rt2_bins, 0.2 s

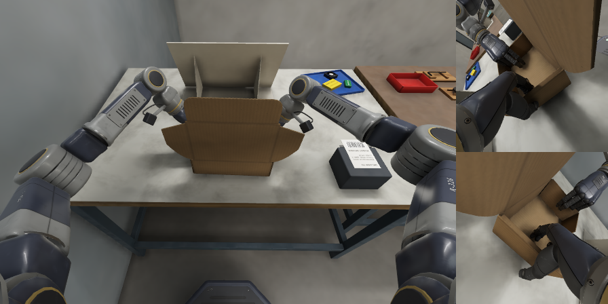R 563 -120 801, 1 -9 -100, -14 99 -9, 79, tips 15 0 124, 24 94 125, 6 94 125, -10 41 66, -22 40 59. L 570 105 827, 1 2 -100, 14 99 2, 10, tips 16 -37 122, 23 -62 124, 7 -61 124, -10 -44 58, -21 -40 53. Base. Head 0 50. Camera 110 0 1326, 64 0 -77, 0 -100 0

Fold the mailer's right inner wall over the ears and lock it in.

0 128 128 128 128 128 128 50 128 128 128 128 128 128 128 128 129 128 128 128 128 128 128 128 128 129 117 130 129 255 128 128 128 128 128 128 128 128 128 128 128 127 128 128 127 128 128 128 128 128
